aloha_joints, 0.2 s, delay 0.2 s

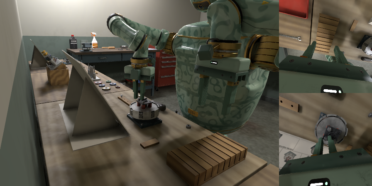R joints 123 26 -109 120 -103 86 -149, 404 -73 103, 0 1 -100, -56 83 1, 17. L joints 119 64 -89 132 146 -119 -71, 385 255 178, 1 0 -100, 0 -100 0, 60. Torso joints 238. Base. Camera 764 516 342, -50 -81 -31, -86 52 2
[2.081, 1.120, -1.554, 2.297, 2.555, -2.083, -1.238, 0.55, 2.146, 0.452, -1.894, 2.101, -1.799, 1.498, -2.609, 0.15, 0.238, 0.000, 0.000, 0.000]

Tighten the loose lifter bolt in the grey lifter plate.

[2.081, 1.118, -1.554, 2.296, 2.555, -2.083, -1.238, 0.55, 2.118, 0.462, -1.867, 2.103, -1.830, 1.529, -2.168, 0.00, 0.238, 0.000, 0.000, 0.000]
